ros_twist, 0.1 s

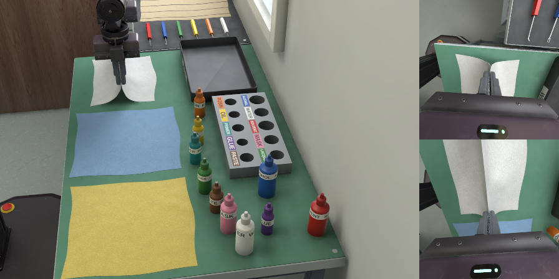R 381 0 866, 0 1 -100, 100 0 0, 2. L 381 202 864, 0 -1 -100, 100 0 0, 2. Base. Camera 459 -1223 1610, 10 78 -62, 99 -13 -1

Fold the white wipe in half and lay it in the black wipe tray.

right_twist: {linear: {x: -0.001, y: -0.001, z: 0.100}, angular: {x: -0.01, y: -0.08, z: 0.00}}
right_gripper: {position: 0.003}
left_twist: {linear: {x: 0.001, y: 0.003, z: 0.091}, angular: {x: 0.02, y: -0.12, z: -0.01}}
left_gripper: {position: 0.004}
cmd_vel: {linear: {x: 0.000, y: 0.000}, angular: {z: 0.00}}
